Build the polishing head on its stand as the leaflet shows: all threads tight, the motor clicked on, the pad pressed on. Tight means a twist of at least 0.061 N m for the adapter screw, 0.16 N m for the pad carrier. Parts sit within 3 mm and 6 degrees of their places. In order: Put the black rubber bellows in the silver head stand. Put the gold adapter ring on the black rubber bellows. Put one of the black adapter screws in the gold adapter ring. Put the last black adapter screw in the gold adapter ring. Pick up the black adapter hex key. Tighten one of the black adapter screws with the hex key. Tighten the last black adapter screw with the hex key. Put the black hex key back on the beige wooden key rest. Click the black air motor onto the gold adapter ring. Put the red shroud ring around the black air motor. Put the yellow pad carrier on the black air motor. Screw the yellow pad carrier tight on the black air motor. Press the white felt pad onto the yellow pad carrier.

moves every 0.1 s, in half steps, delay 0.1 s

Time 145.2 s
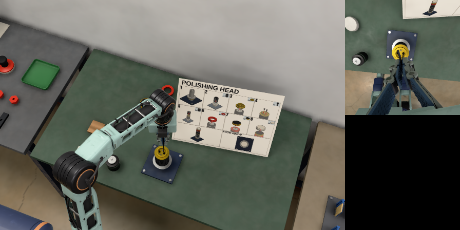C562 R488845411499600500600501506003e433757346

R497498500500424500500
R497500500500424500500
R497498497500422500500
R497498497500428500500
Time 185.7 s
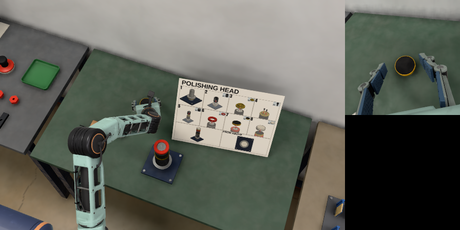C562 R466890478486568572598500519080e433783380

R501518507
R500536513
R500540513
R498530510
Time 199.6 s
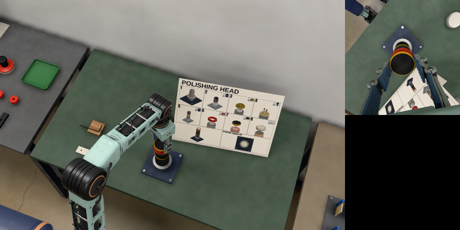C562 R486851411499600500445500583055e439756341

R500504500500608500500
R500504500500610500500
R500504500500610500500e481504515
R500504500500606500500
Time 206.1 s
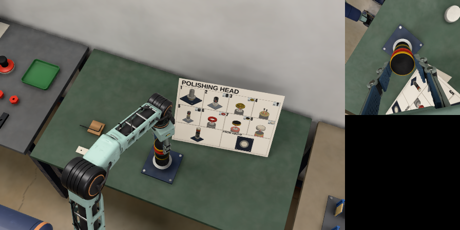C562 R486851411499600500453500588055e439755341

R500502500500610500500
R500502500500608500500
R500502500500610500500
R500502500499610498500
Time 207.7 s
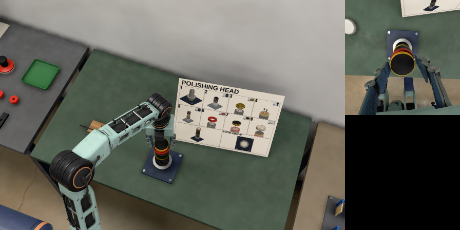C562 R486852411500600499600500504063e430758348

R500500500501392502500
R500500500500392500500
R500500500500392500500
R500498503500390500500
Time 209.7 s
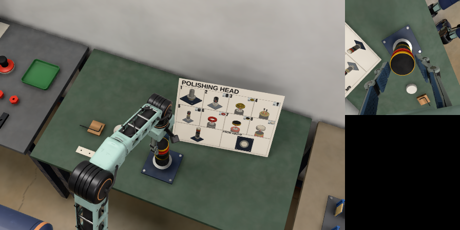C562 R486851411499600500451499413063e444755338

R502500499500390500500
R499500498500390500500
R499500498500400500500
R500500500500438500500
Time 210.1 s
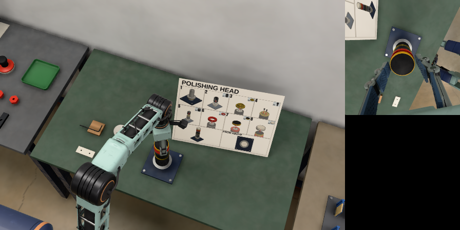C562 R486851411500600500522500402063e446754337

hold
hold
R500500500500500500490
hold
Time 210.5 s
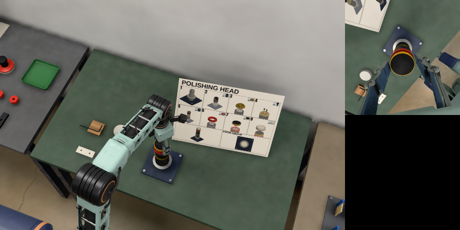C562 R486851411500600500548500412063e447754337

hold
hold
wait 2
R500500500500548500500
R500502500500594500500
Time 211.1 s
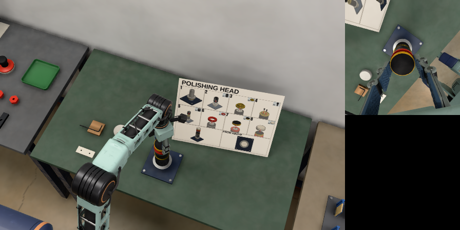C562 R486851411500600500548500412055e447754337

R500502500500608500500
R500502500500610500500
R500502500500610500500e488502510
R500502500500608500500
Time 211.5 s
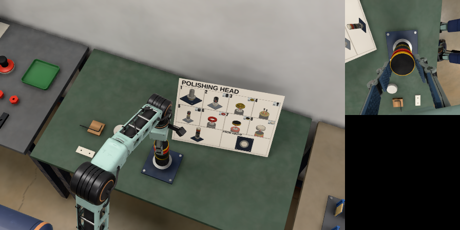C562 R486851411500600500473499404055e446755338

R500502500500608500500
R500502500500606500500
R500502500500608500500
R500502500500608500500
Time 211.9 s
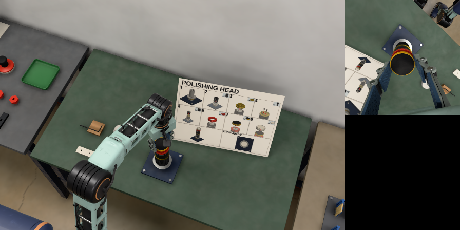C562 R486851411499600500411499454055e443755339

R500502500500608500500
R500502500500610500500
R500502500500608500500
R500502500500610500500
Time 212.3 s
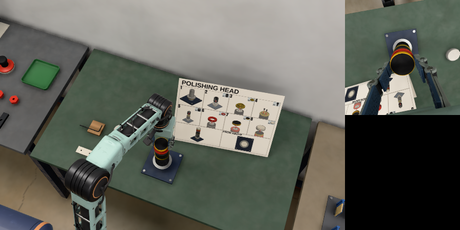C562 R486851411499600500406499535055e442755340

R500502500500608500500
R500502500500608500500e484504513
R500502500500608500500
R500502500499610498500
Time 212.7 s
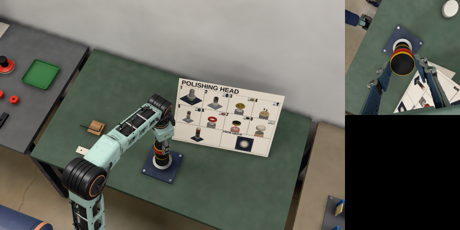C562 R486851411499600500462500593055e439755342

R500502500500610500500
R500502500500608500500
R500502500500606500500
R500502500500608500500
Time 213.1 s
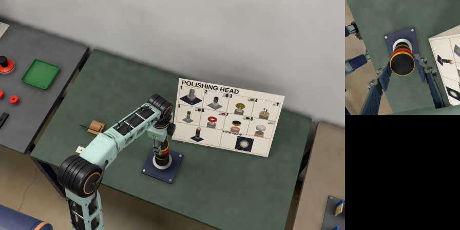C562 R486852411499600500544501590055e436756343

R500502500500608500500
R500502500499608498500
R500502500499606498500e473512521
R500502500500598500508
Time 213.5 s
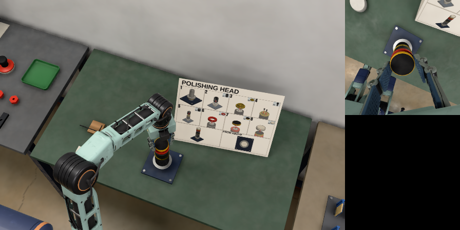C562 R486852411499600500596501527055e433757346

R500502500500560500500
R502502499500522500500
hold
R500500500500492500500
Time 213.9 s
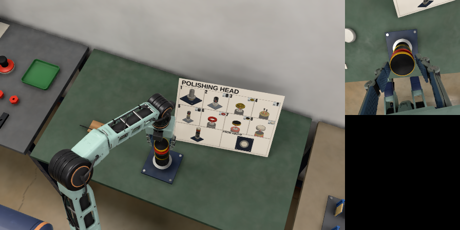C562 R486852411499600500598501480063e429759349

R500500500500454500500
R500500500500412500500
R500498500500394500500
R501498502500390500500
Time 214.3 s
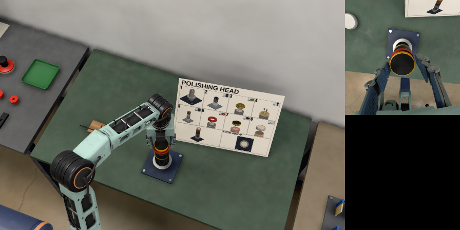C562 R486852411499600499599501514063e431758347

R501500502500392500500
R500500500500392500500
R497500500501392502500
R498500501500394503500
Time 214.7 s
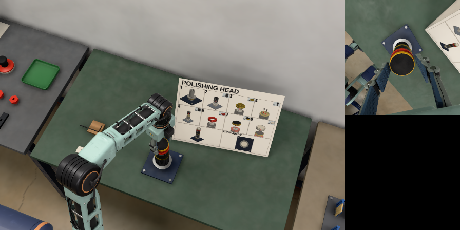C562 R486852411500600499555501583063e436756344

R500500500500392500500
R500500500500392500500
R500498500500394500500
R501498502500390500500
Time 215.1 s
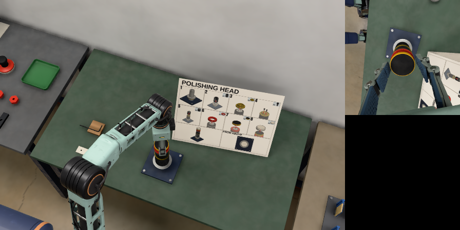C562 R486852411499600499477500597063e439756342

R500500500500390500500
R500500500500394500500
R500500500498390501500
R498500501498392501500
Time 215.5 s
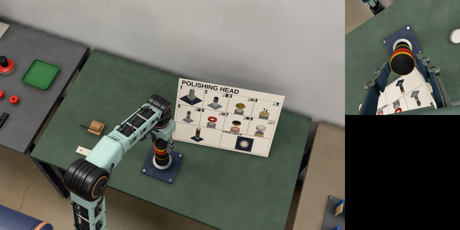C562 R486852411500600499412500548063e442755340

R500500500500392500500
R500500500500392500500
R500500500500392500500
R500500500501390502500
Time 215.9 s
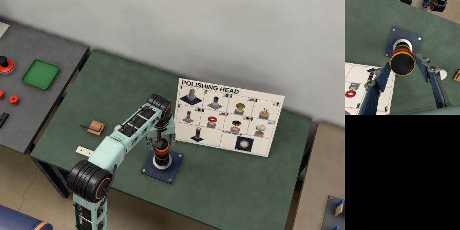C562 R486852411500600499405499468063e444755339

R502500499500394500500
R502500499500392500500e500500500
R500500500498392501500
R497500500500392500500
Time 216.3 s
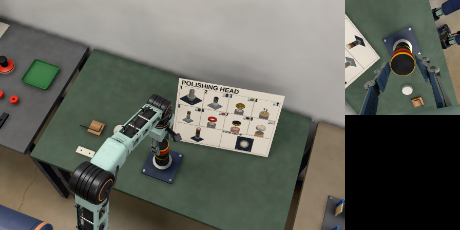C562 R486852411500600499460499408063e445755338

R502500499500392500500
R500500500500400500500
R500500500500438500500
R500500500500480500500
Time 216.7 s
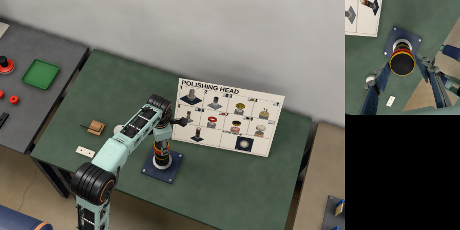C562 R486852411500600499540499408063e446755338

hold
R500500500500500500490
hold
hold
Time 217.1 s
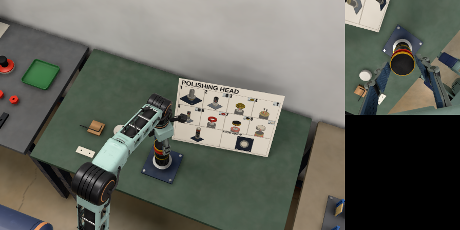C562 R486852411500600499548499412063e446755337

hold
hold
hold
R500502500500546500500
R500502500500594500500
